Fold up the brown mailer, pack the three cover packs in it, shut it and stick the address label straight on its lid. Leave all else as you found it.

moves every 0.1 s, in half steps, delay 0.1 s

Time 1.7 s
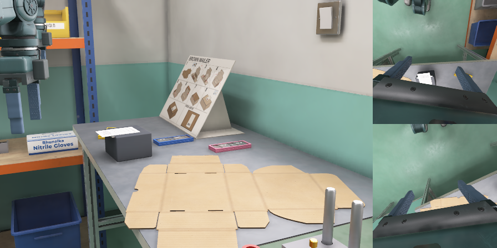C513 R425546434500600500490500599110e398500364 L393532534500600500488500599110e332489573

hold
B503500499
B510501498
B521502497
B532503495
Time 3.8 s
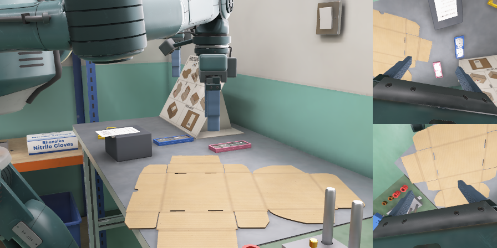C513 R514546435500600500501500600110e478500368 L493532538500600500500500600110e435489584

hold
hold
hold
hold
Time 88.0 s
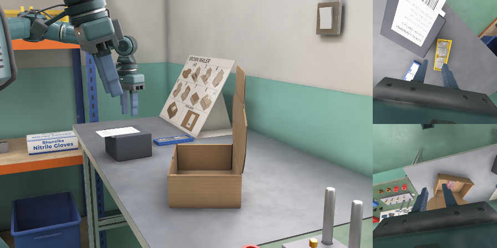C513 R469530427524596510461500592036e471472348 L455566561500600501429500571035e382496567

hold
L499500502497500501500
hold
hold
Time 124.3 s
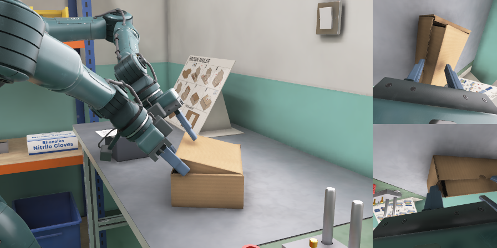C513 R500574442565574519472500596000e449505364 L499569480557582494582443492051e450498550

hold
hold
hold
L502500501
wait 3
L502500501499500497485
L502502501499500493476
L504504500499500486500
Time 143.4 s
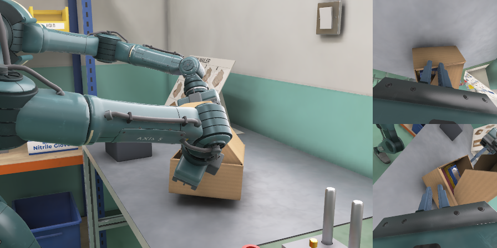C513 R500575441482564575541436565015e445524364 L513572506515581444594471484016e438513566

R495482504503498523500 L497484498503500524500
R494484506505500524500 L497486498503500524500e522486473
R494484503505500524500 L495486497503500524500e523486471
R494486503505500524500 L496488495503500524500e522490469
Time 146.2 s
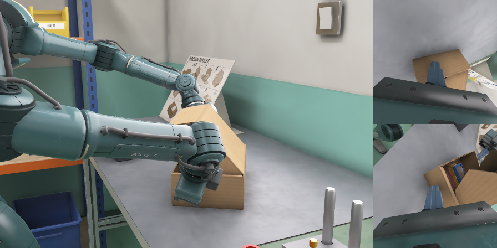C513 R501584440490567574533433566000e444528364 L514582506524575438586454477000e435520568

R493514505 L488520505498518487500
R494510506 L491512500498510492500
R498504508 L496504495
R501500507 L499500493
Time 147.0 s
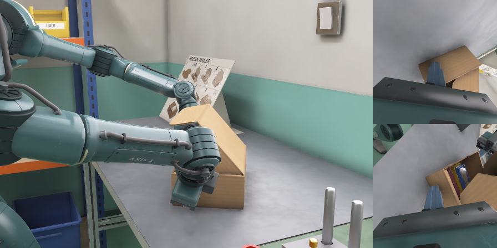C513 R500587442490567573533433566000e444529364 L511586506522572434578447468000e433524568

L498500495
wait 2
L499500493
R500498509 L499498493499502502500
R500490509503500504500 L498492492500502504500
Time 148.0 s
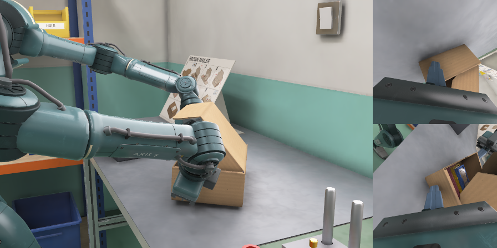C513 R499583443485566574538435566000e445528366 L511582506518574435582452467000e434522568

R496474507504500514500 L496476491500502512500
R495474509504500514500 L496476491499502513500
R495474509504500514500 L496478491499500513500
R497476510504500514500 L495478493499500513500
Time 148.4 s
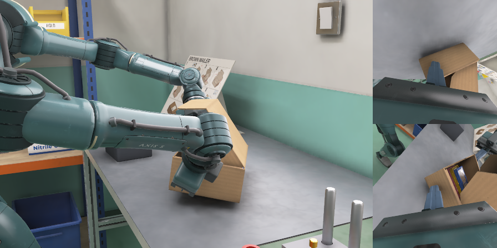C513 R499578443479563575544438565000e446525367 L510578506511576436585460467000e436519567

R497476510504498514500 L495476493501502514500
R495476509504498514500 L496476491501502514500
R495476509506500515500 L494478490499502513500
R495478509506500515500 L494480490499502513500
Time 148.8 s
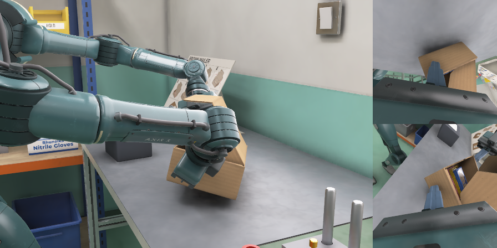C513 R498574443472560575550442564000e448524369 L510573506504578438589469467000e438516565

R497480510504500514500 L496480491499502513500
R497480510505500512500 L496482491499502513500
R495482509505500512500 L494484490500502512500
R497488510 L496488491500502509500
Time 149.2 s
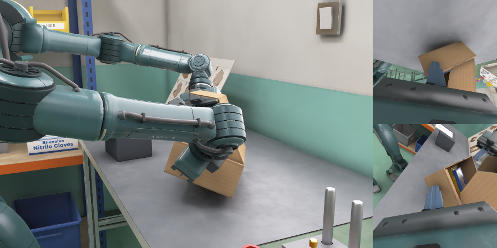C513 R498570443467555577556446563000e448524371 L509569507496579438591478466000e441514563

L498494492
hold
R498496508
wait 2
R505496507503498506500 L504496489
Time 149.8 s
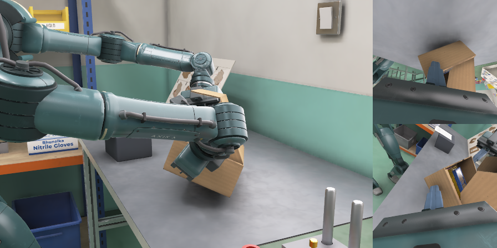C513 R498570443466554577557447563000e449524371 L509569507494579439592480466000e442514562

R510494508503498511500 L510494487
R514492508503500511500 L513494489
R512492507504500509500 L513494489
R512492507506500510500 L513494489
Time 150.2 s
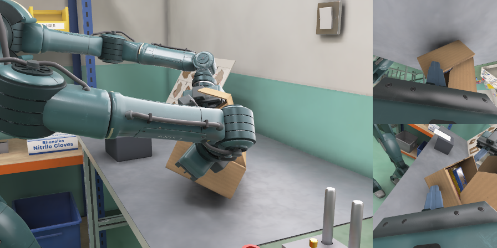C513 R499569443463551577560450562000e451524376 L511568506494579439592481465000e443514560

R514492508505500512500 L514494487
R515494506503500511500 L513494489
R511492509503500511500 L511494488
L508494490
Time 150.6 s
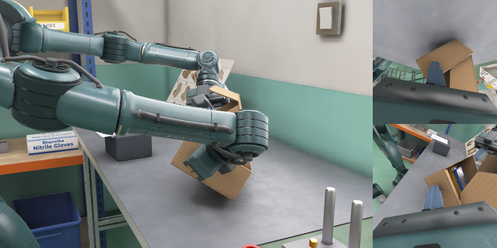C513 R502568442459547578564454561000e453524387 L513567506494579439592481465000e445514557

L503496490
hold
R501498507
hold
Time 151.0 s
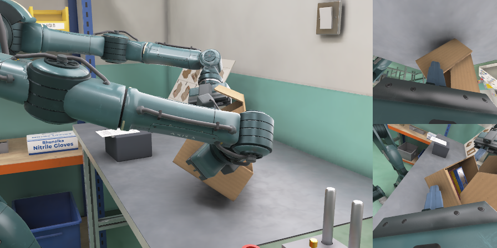C513 R503567442457545578566456561000e454523394 L515567506494579439592480465000e446513556

hold
R495504509501500494500 L491506491498500499500
R490510510501500487500 L486512492
R483514509501500482500 L483516493497502498500e490502513
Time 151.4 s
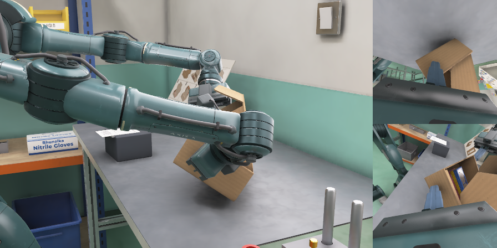C513 R503568442458546578565455561000e454523391 L514567506494579439592480466000e446514557

R483516511500500479500 L483518493497502498500
R483520511498500478500 L483520493497500496500
R483522511498500478500e485500453 L481522494
R485522510499500477500 L482524495499502497500
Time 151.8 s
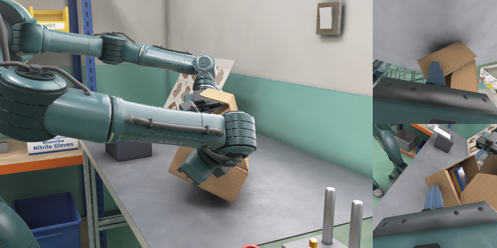C513 R500572443465553577558448562000e450525376 L511571506496579438592478466000e443515560

R487522511499500477500 L483526493
R488524509498500478500 L486526492497502498500
R488522509498500478500 L486526492497500498500
R490524510498500478500 L488526493497500496500
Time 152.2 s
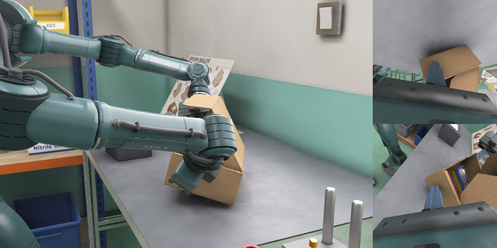C513 R497578443474560576549441564000e447526368 L508577507497579438591477466000e440517563

R491526509498500478500 L488526493
R493524508498500478500 L490526492
R495518509498500483500 L493522492498502499500
R495514509501500487500 L495518493
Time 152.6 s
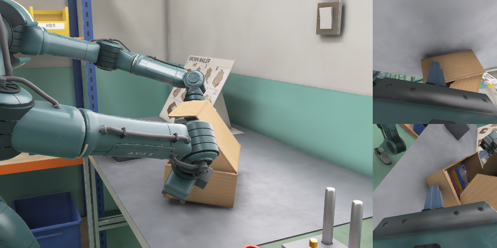C513 R495584443484565574539435566000e443527363 L506582507499578438591475466000e439519564

R497514510500500488500 L495516493498500499500
R497512505500500491500 L497512494
R497504498501500494500 L500504500498502499500
R496500491 L502500508498502499500
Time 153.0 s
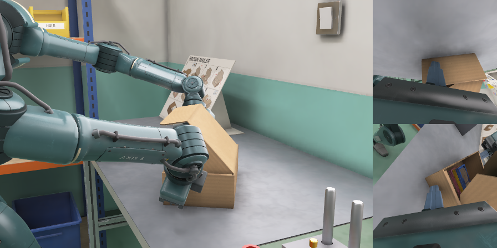C513 R494587444489567573534433566000e442528361 L505586507499579438591474466000e438521564

R494500485 L501498514
R498494483500498500500 L502486522500498500510
R499484486503492499500 L505452528504498500507e496466516
R499474490504488497500 L507422529511498501515
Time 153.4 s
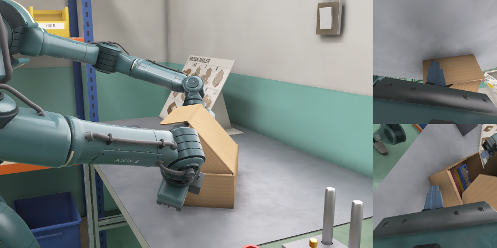C513 R494586441490567573532433566000e440528359 L505585510499578438590474466003e437521565

R497472494505486496500e505486498 L506414522519494503500
R497472496505486496510 L505418512524492506525
R497474498505486496500 L507418504526490507500
R495476502505486496517 L506418497527490506521
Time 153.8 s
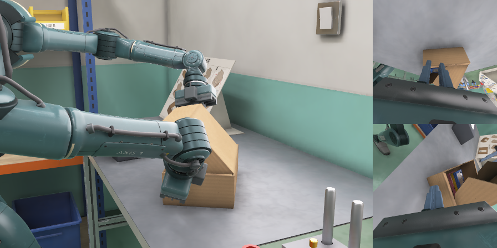C513 R493581439485565574524430567003e441526358 L507568514500585448592480467024e437510568

R492476507505486496500 L507420492527490506500e517444482
R492480514505486496511 L505422487527490506518e524444474
R496490520505486496500 L503426474528490504500e525446468
R498498520504490497500 L498438458528490504518e527450460
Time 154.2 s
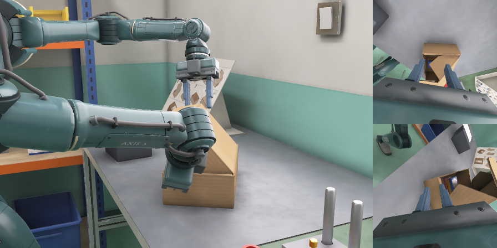C513 R492576441479563575515427566028e442525359 L508550513500594465595490471054e441498564

R499500513501494498500 L496460438526490503500
L492480424526490503513
R500500500500500500500 L488494418529488502500
L487504413525490500500
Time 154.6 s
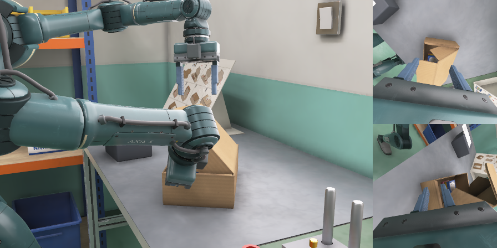C513 R492576444476562574510426566030e444525362 L507541501500599485597497478080e447490554

L484516409518492501500e533486424
L486520422511496501500
L493512455
L498504487500500500500
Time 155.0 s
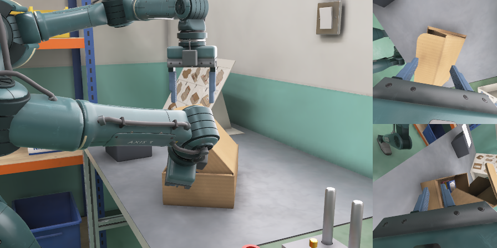C513 R492576444476562574511425566030e444526362 L504543483500600500599500483080e454487539

R500500500
hold
R501502498 L503502499
R498508499 L505508498499500497500
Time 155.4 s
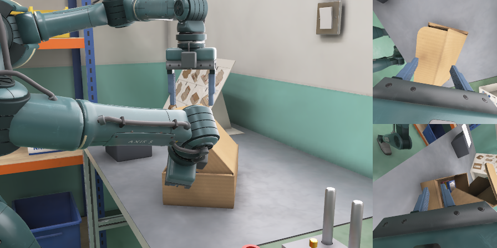C513 R492575444476562574511425566030e444525362 L504544482500600500599500483080e454487537

R498512499 L510514499498500495500
R498514499 L509516500
R498510499 L509518500499500493495
R498506499 L508528498498500487500
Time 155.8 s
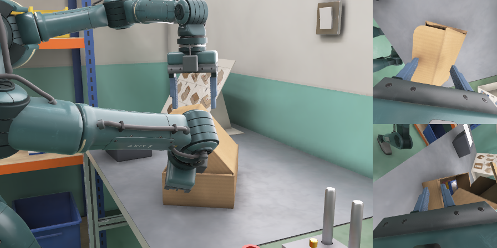C513 R491578443476562574511425566030e443527362 L505546482502600499599498484080e455488538

L505532498497500485487
L508530498498500487500
L510522499498500492484
L508516498499500497500
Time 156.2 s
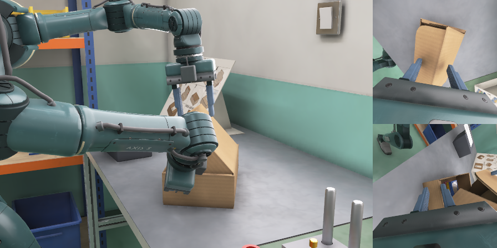C513 R491578443476562575511425566030e443527362 L507552481511599498598488484063e454491540

L507510499501500503484
L505508498502500505500
L503506499500500504500
hold
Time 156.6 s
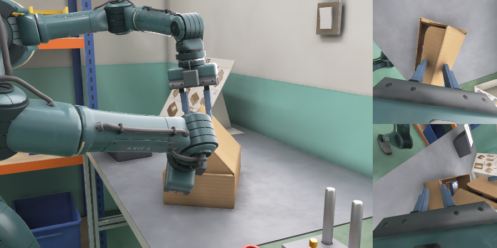C513 R491578443476562575511425566030e443527362 L508554481511599498598489484040e455492539

hold
R495478488497502496500 L495514502499500490500
R490460474493504492500 L487522502497500480500e487496532
R490460474486510483500 L485526503495500476500e484496537
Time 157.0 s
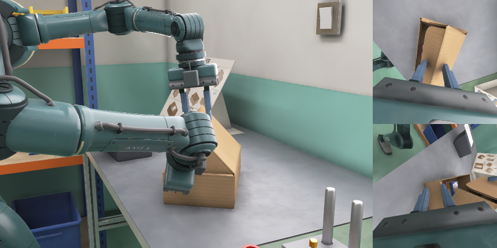C513 R490577442477563574510426566030e442526360 L507555481513599498598487484040e454492540

R491476483480512478500 L485526503496500475500
R492482489480514475500 L486526504496500475500
R491484488480514475503 L489526503495500476500
R488484489479514477500 L489526503495500476500
